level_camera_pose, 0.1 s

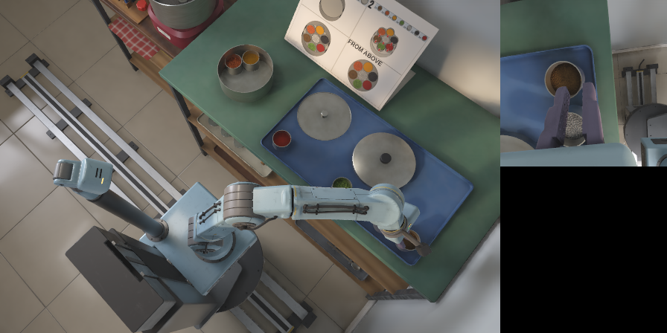R 341 1073 151, 43 84 -34, -62 0 -78, 17. Base. Camera 1166, -6 94 33, 100 6 0
R585768288543584466438500422017 B500500500

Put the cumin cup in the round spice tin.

R586769287543583465437500422018
